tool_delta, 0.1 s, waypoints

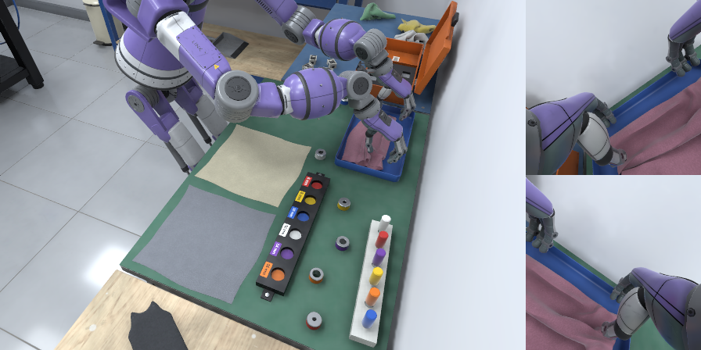R 325 684 731, 2 100 -1, 92 -3 -39, 44, tips 15 19 124, 21 77 125, 4 79 125, -12 76 122. L 393 685 902, 2 100 -1, -92 2 39, 51, tips 15 -15 124, 21 -80 126, 4 -81 125, -13 -79 122. Base. Camera 731, 0 73 68, 100 0 0

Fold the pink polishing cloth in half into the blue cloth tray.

R501512510500500500491t500502500i500494500m500493500r500496500 L498490510500500500491t500497500i500505500m500505500r500504500 B500500500
